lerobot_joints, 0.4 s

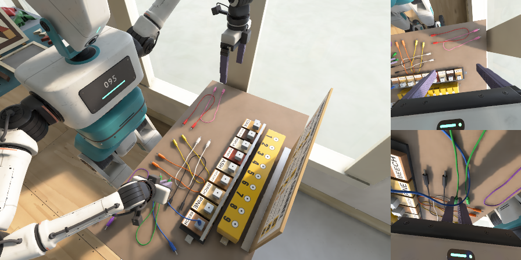R joints 80 52 -100 115 97 -53 -44, 370 -91 28, -8 50 -86, -99 -17 0, 12. L joints -23 127 36 102 124 -90 31, 406 345 294, 0 0 -100, 0 100 0, 128. Torso joints 341. Base. Camera 655 -271 788, -35 49 -80, 84 53 -4
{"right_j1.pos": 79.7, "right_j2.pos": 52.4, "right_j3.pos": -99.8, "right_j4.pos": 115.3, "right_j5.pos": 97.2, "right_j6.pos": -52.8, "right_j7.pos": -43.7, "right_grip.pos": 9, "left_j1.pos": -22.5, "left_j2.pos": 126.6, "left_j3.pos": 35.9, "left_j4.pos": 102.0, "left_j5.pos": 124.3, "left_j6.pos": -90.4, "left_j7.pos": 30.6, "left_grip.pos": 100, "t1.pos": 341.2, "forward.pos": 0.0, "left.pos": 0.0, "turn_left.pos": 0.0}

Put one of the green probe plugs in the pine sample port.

{"right_j1.pos": 91.0, "right_j2.pos": 43.8, "right_j3.pos": -96.0, "right_j4.pos": 112.1, "right_j5.pos": 101.4, "right_j6.pos": -70.7, "right_j7.pos": -43.3, "right_grip.pos": 0, "left_j1.pos": -22.6, "left_j2.pos": 126.5, "left_j3.pos": 35.9, "left_j4.pos": 102.0, "left_j5.pos": 124.3, "left_j6.pos": -90.4, "left_j7.pos": 30.5, "left_grip.pos": 100, "t1.pos": 341.3, "forward.pos": 0.0, "left.pos": 0.0, "turn_left.pos": 0.0}
